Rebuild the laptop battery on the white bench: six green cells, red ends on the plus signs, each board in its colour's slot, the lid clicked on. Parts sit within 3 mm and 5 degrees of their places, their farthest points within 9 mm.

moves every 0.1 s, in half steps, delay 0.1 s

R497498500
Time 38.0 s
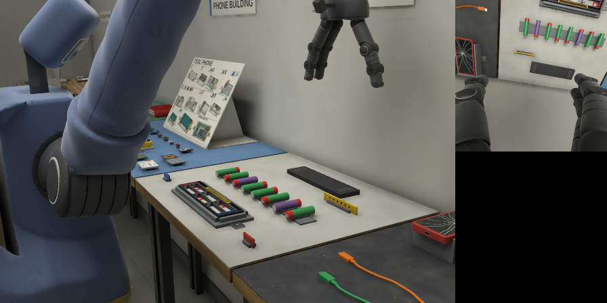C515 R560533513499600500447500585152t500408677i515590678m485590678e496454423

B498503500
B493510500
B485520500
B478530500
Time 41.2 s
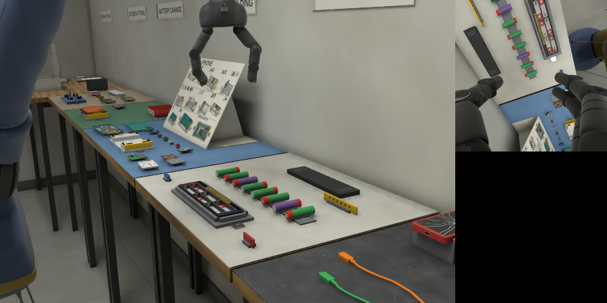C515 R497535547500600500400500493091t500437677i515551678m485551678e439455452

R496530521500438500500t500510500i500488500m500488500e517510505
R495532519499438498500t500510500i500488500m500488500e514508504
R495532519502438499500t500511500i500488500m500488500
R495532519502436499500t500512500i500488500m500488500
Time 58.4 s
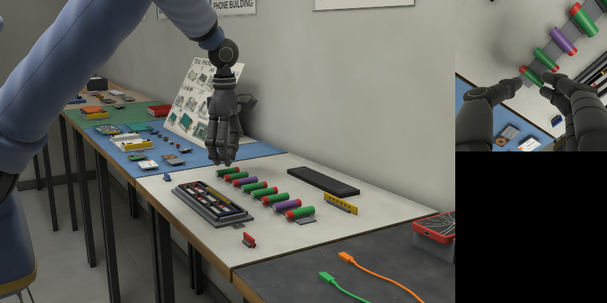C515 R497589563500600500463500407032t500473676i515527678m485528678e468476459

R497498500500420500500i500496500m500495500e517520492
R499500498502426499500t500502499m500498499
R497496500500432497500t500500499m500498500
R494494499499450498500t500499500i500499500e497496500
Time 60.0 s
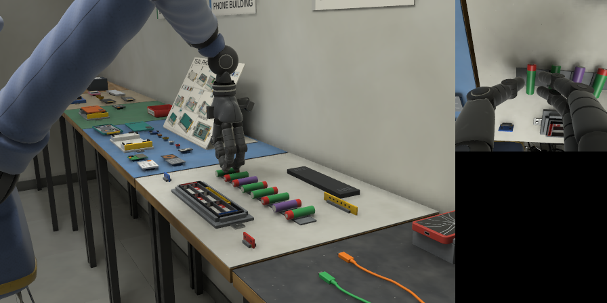C515 R496594563500600500544500410023t500477677i515522678m485522678e470478459

R496508501
hold
hold
Rt500505500i500496500m500496500
R498498501t500506500i500495500m500495500
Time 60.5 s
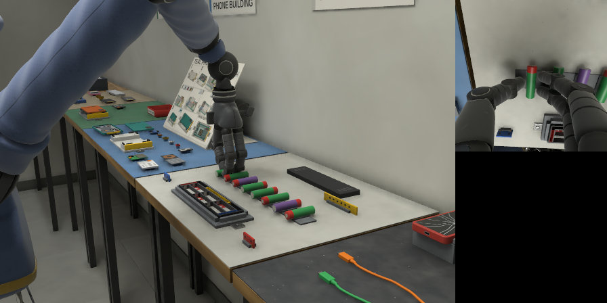C515 R496597563500600500544500410023t500477677i515522678m485522678e471479459

Rt500506500i500495500m500495500
Rt500506500i500495500m500495500
Rt500503498i500498499m500499499
Rt500506497i500496498m500497498
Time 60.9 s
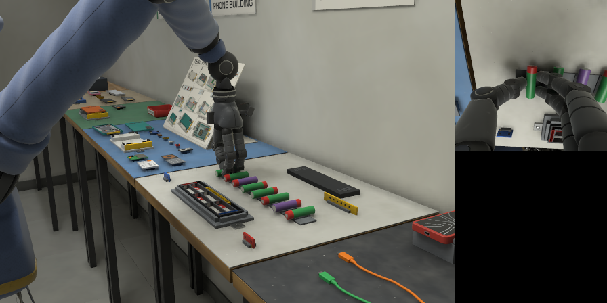C515 R496597563500600500544500410014t500481678i515518679m485518679e471479459

Rt500508496i500494497m500494497
hold
R497494500
R497478500
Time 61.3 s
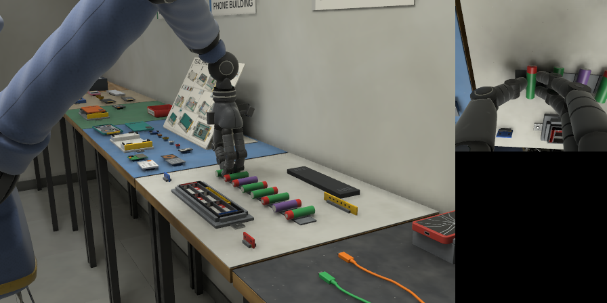C515 R496597563500600500544500410013t500482676i515517678m485518678e471479459

R497460500
R493442495500504500500e484488487
R490436488500514500500
R480452472500534500500
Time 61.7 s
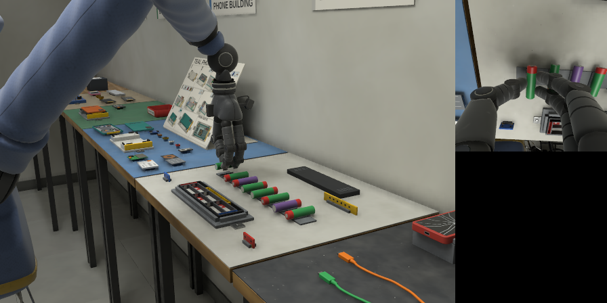C515 R496590562500600500543500410013t500482676i515517678m485518678e469477458

R472476456500554500500
R465490441500570500500e493522434
R460496432498582501500e494530425
R456498430500586503500e493532424
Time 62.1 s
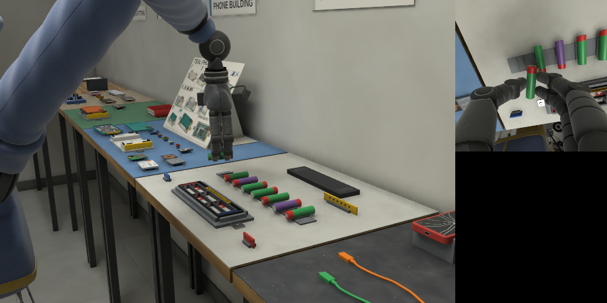C515 R491584554501600501509500400013t500482676i515517678m485517678e465477447

R456498430498584501500e487532423
R455496428498584501500e485534424
R456498430498584501500e479530427
R459502433498582501500e459506433
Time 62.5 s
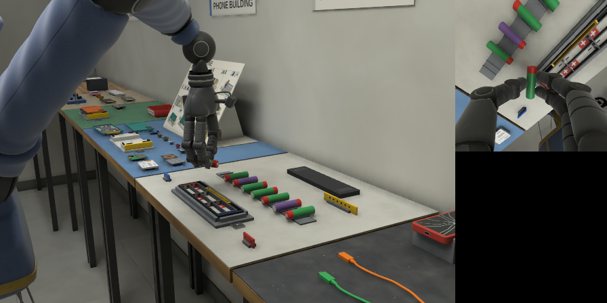C515 R482584539501600501449501414013t500482676i515517678m485517678e462484431

R465510441498572501500e440482448
R473518457498552501500e447476466
R483524475498532501500e465482482
R491518489e484492493
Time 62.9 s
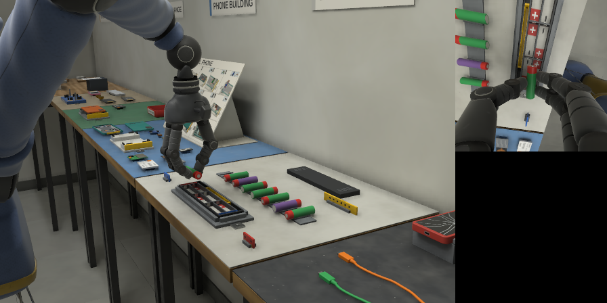C515 R475586526501600500414501450013t500482676i515517678m485517678e451482420

R497504497500504500500e496500495
hold
hold
R496502501497500500500
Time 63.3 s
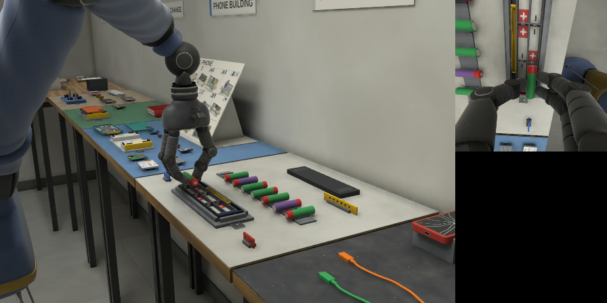C515 R475589525500600500410500455013t500482676i515517678m485517678e449480419

R497508503497502500500
R498512501
R498516501
R497514500
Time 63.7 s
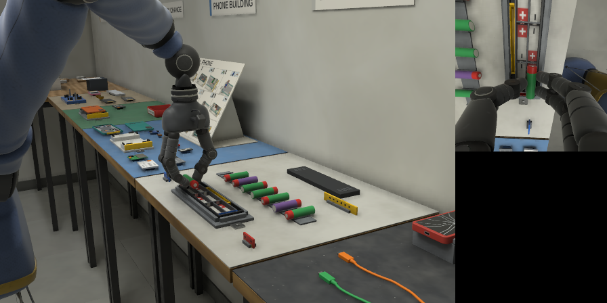C515 R475591525500600499410500456013t500482676i515517678m485517678e450480421

R497510500499500498500
hold
hold
R498498501
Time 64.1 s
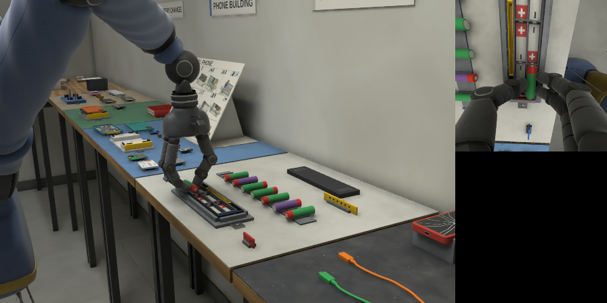C515 R475593525501600498410500456013t500482676i515517678m485518678e451480422

hold
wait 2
Rt500504498i500497499m500497499
Rt500501500i500499500m500499500
Rt500498500i500502500m500502500
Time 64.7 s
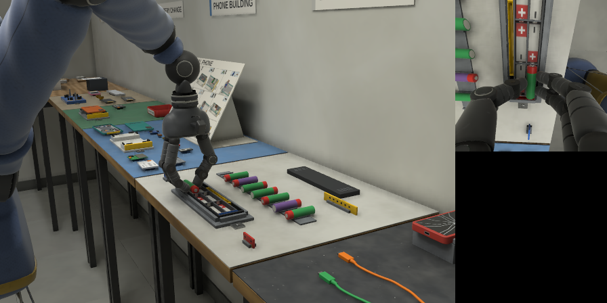C515 R475593525501600498410500456014t500482676i515517678m485518678e451480422

Rt500497500i500503500m500503500
Ri500503500m500503500
Rt500497500i500502500m500502500
hold
Ri500501500
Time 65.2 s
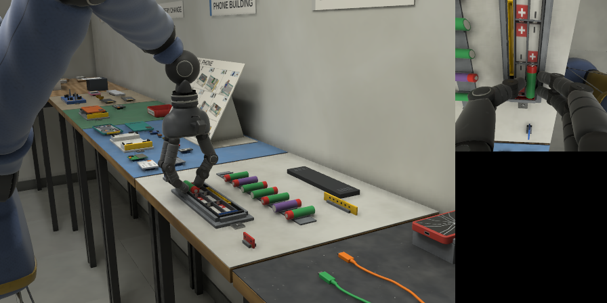C515 R475593525501600498410500456020t500478677i515521678m485521678e451480422

R497492500m500501500
R497484500
R503476503
R509472508
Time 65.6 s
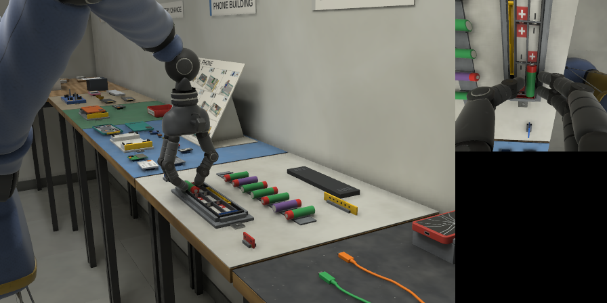C515 R475591525501600498410500456022t500477677i515521678m485521678e450480421

R515480509501500502500
R518492509501498502500
R516504507
R507512505
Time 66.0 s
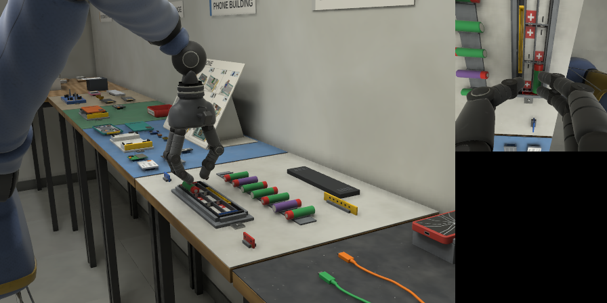C515 R478589527500600499410499455022t500477677i515521678m485522678e450478423

R498512501502500499500
R494512499
Rm500501501
R498506501i500502501
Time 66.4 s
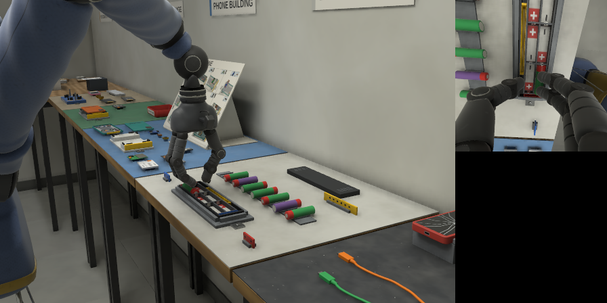C515 R479591527500600500410500455021t500477677i515520677m485520677e451479423

hold
Ri500503502m500502502
hold
R496496501i500503502m500502502
R497482503
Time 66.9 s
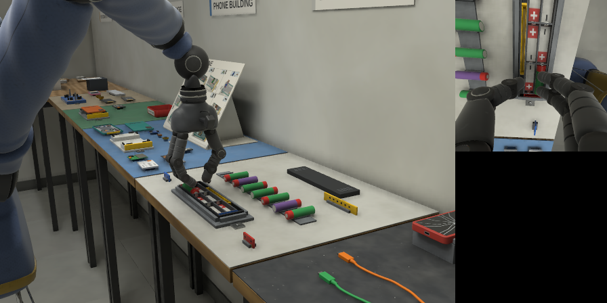C515 R479591527499600499411499455021t500477677i515520678m485521678e451479423

R501468507502490499500i500503501e493496498
R508458514500476500500i500500499m500500499e492488506
R519466523499458498500i500499499m500499499e499482524
R528482534499440498500e509482537
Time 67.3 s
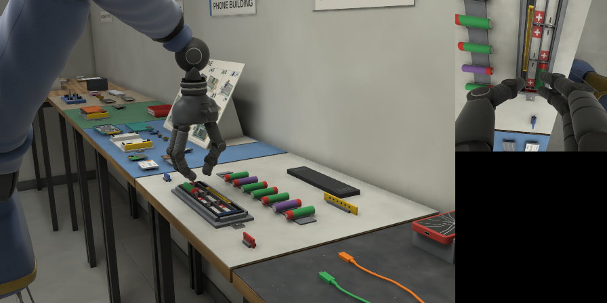C515 R480586528500600500414500448023t500477677i515523679m485523679e450477424

R534494542500428500500
R535498544500424500500
R535498544502422499500
R535496544500422497500e527500540
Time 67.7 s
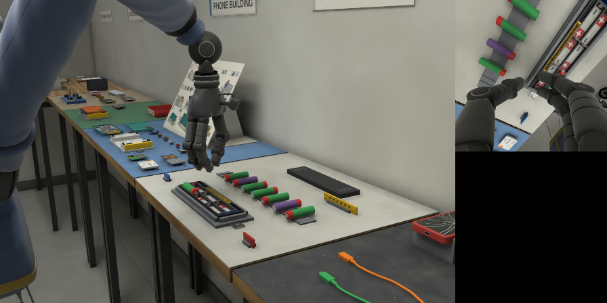C515 R487584536499600499449499414023t500477677i515522678m485522678e452472434

R538496544500422497500e543518535
R538498544502420499500
R534504542502424499500e533512535
R529508539502432499500e539522530
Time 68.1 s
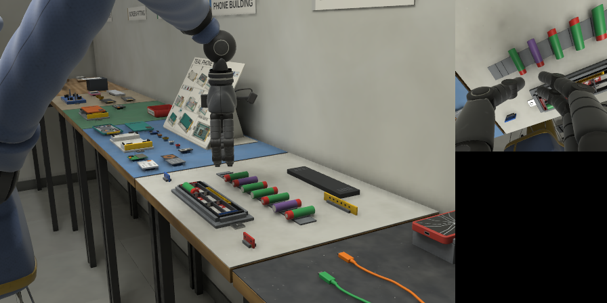C515 R496584545500600500504500400023t500477677i515522678m485522678e457472444

R524516530502448499500e534522524
R516522520502466499500e524516517
R506518511500482497500
hold
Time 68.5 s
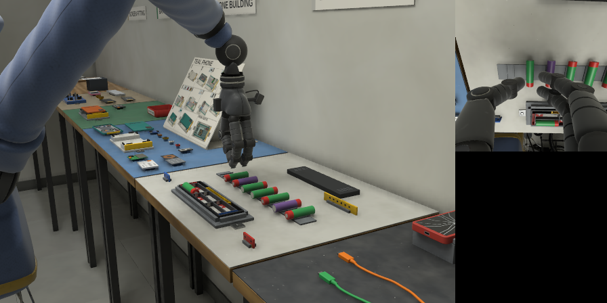C515 R502587552499600500542500409023t500477677i515522678m485522678e464475450

R496500501500498500500
hold
R498498501
R498502501
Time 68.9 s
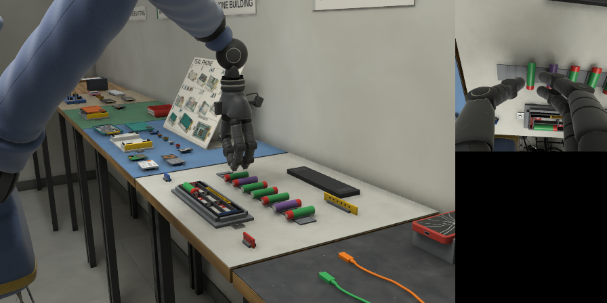C515 R502589552500600500545500411023t500477677i515522678m485522678e464475451

R496508501
R496518501
R497528500
R497530500
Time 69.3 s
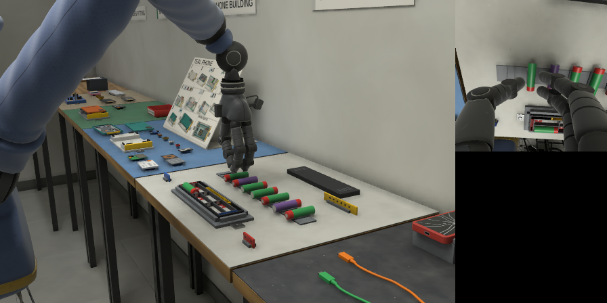C515 R502591552500600500545500411023t500477677i515522678m485522678e465476451

R497524500
R498514501
hold
R496498501
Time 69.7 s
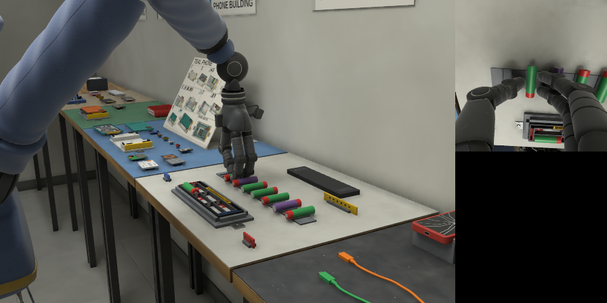C515 R502597552500600500545500411023t500477677i515522678m485522678e467478452

hold
hold
Rt500505500i500495500m500495500
hold
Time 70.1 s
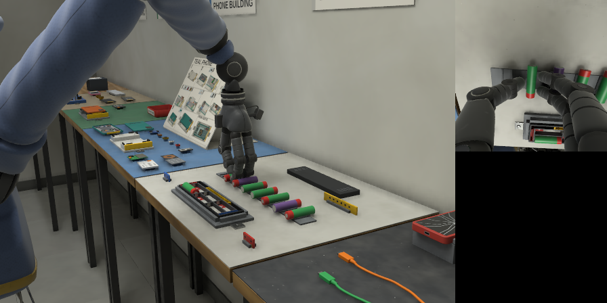C515 R502597552500600500545500411022t500477677i515522678m485522678e467478452

Rt500505500i500495500m500495500
Rt500505500i500495500m500495500
Rt500502499i500498499m500498499
Rt500505497i500497498m500497498
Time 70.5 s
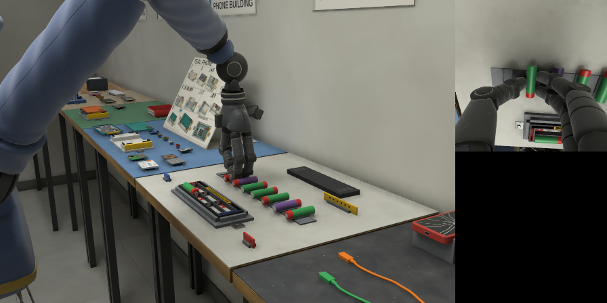C515 R502597552500600500545500411014t500481677i515518679m485518679e467478452

Rt500508496i500495497m500495497
hold
R497488500
R497470500
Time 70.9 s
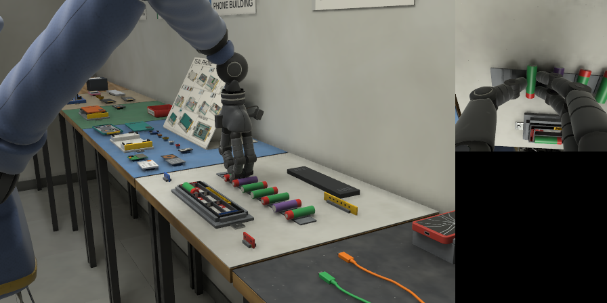C515 R502596552500600500545500411013t500482676i515517677m485517677e467478452

R497450500502502499500e487490490
R493434498502508499500e480486488
R486440488500522500500e479490481
R477462478500542500500e486500473
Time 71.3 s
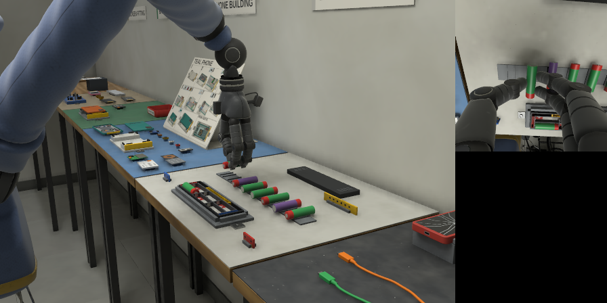C515 R500585551500600501538501407013t500482676i515517677m485517677e462474449

R468482467498562501500e493512459
R462492456498576501500e495522450
R457498453500584500500
R455498454500588500500
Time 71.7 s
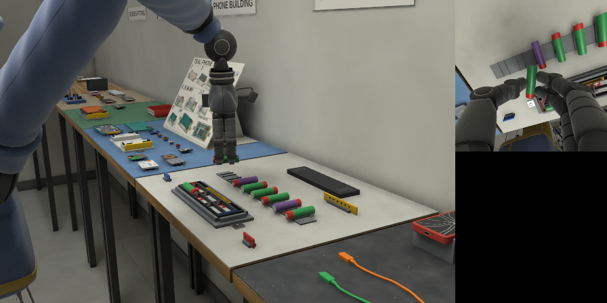C515 R494583544500600500495500400013t500482676i515517677m485517677e461476441

R455496454498586501500
R456496455500586503500e493528447
R458500454500584503500e481516448
R462508456498578501500e457486463
